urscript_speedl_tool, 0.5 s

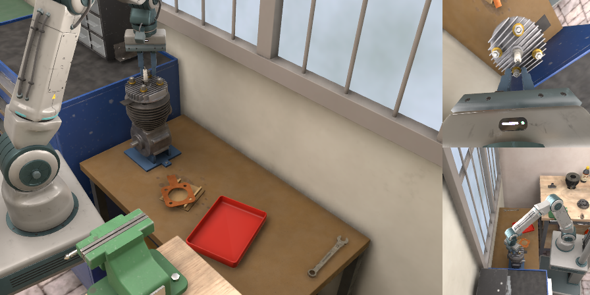R -202 664 1212, -1 100 0, -100 -1 -8, 22. Base. Camera 943, 1 61 79, 100 -2 0

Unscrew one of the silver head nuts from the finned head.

speedl(in_tool([-0.001, -0.001, -0.001, 0.00, 0.00, 0.01]), a=5)
rq_move(255)
set_base([0.000, 0.000, 0.000])
